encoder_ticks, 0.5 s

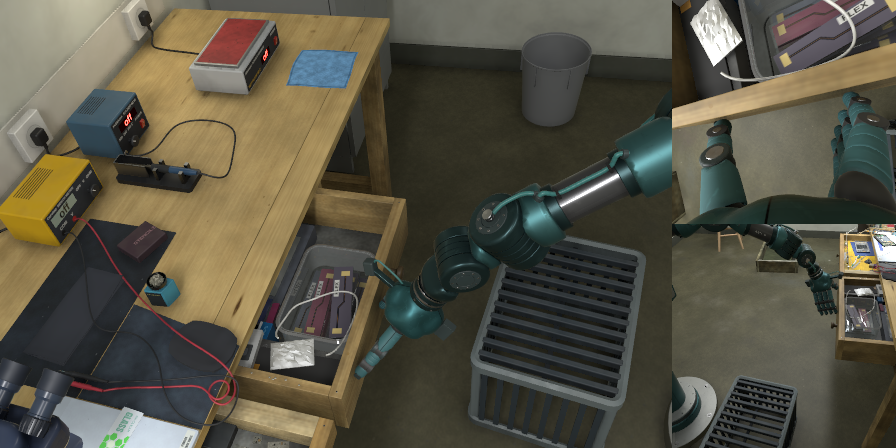R joints -22 71 57 4 21 124, 839 311 58, 50 13 -85, -18 -95 -25, 126, tips 0 -76 144, 35 74 147, 12 74 147, -12 74 147, -35 74 147. Camera 621 878 1014, 29 -62 -73, -95 -29 -13
1793,2852,2702,2099,2283,3460,126,0,-76,144,35,74,147,12,74,147,-12,74,147,-35,74,147

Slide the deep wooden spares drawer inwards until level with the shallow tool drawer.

1791,2864,2672,2110,2301,3469,126,0,-76,145,35,74,147,12,74,147,-12,74,147,-35,74,147
